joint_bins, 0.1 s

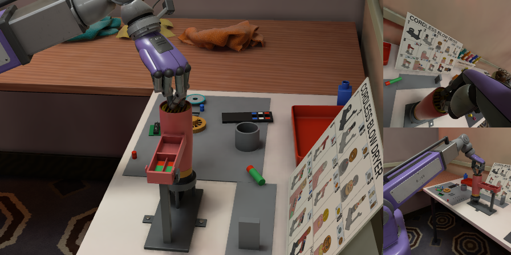R joints -21 111 102 -28 -86 48, 662 155 238, 0 0 -100, 86 -51 0, 3, tips 14 38 122, 24 59 122, 6 53 122, -8 29 65, -17 31 57. Torso joints 498. Base. Camera 1076 -865 795, -31 82 -49, 94 33 -4

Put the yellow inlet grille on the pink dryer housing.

128 128 128 128 128 128 14 128 127 128 128 129 128 128 129 128 128 128 128 128 128 128 128 128 128 128
